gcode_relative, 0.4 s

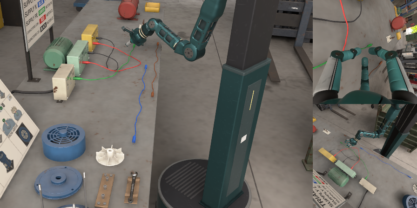R 617 -2 88, 77 -37 -52, -16 -90 41, 23, tips 0 -20 152, 17 10 152, -17 10 153. Base. Camera -839 1387 815, 58 -65 -49, -72 -69 5

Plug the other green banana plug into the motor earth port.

G91 G1 X23.9 Y-51.5 Z-25.3 A-0.6 B1.2 C-8.6 S22.4
